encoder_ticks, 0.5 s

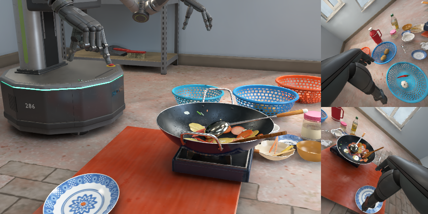R joints -24 94 129 48 -42 53, 434 -530 440, 0 0 -100, 100 0 0, 80, tips 18 -13 147, 19 119 149, 7 52 89, -12 48 79, -25 47 71. L joints 14 52 121 45 -87 28, 566 451 439, 0 0 -100, -100 0 0, 114, tips 18 13 147, 25 -124 148, 5 -125 149, -15 -125 145, -33 -123 122. Torso joints 233. Camera 975 -1531 652, -28 91 -32, 96 30 0
1778,3121,3515,2599,1574,2653,80,18,-13,147,19,119,149,7,52,89,-12,48,79,-25,47,71,2206,2642,3422,2555,1053,2361,114,18,13,147,25,-124,148,5,-125,149,-15,-125,145,-33,-123,122,233

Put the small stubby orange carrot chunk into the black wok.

1757,3164,3517,2587,1608,2695,80,18,-13,147,18,124,147,7,52,89,-12,48,79,-25,47,71,2213,2650,3426,2563,1046,2368,114,18,13,147,25,-124,148,5,-125,149,-15,-125,145,-33,-123,122,207
